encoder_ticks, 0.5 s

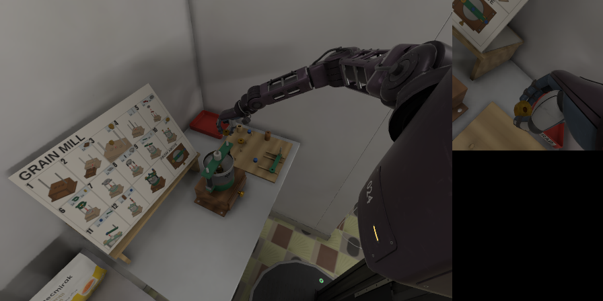R joints 19 68 -47 80 59 -21 24, 472 -427 141, 8 7 -99, 99 -9 7, 22, tips 13 20 105, 20 55 105, 6 56 106, -8 34 49, -18 33 45. Torso joints 851. Base. Camera 262 182 742, 22 -63 -74, -96 -29 -4
2268,2824,1510,2959,2714,1808,2321,22,13,20,105,20,55,105,6,56,106,-8,34,49,-18,33,45,851,0,0,2048

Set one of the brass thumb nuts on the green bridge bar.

2236,2997,1612,3336,2592,1589,2598,7,13,33,101,20,50,104,5,48,103,-8,35,48,-18,34,44,851,0,0,2048
